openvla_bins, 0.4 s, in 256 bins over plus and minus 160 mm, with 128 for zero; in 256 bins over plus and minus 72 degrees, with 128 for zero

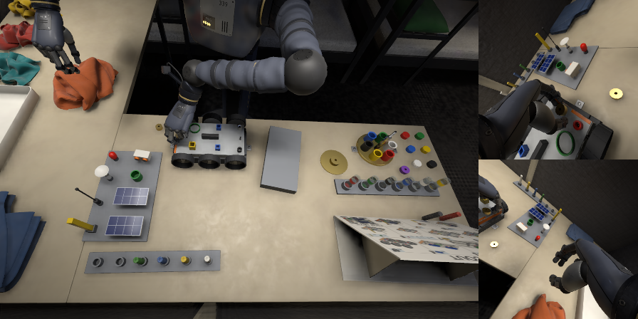R -491 -284 677, -6 46 89, 1 89 -46, 25, tips 15 27 124, 24 67 125, 6 67 125, -10 40 66, -21 39 59. L -205 -88 779, -6 46 89, 53 -74 42, 31, tips 15 -23 125, 23 -70 125, 6 -70 125, -10 -40 62, -21 -39 55. Base. Camera 744, 6 -46 -89

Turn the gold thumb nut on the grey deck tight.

128 128 128 128 128 128 66 128 128 128 128 128 128 128 128 128 128 128 128 128 128 128 128 128 128 133 93 61 84 128 128 128 128 128 128 128 128 128 128 128 130 128 128 130 128 128 128
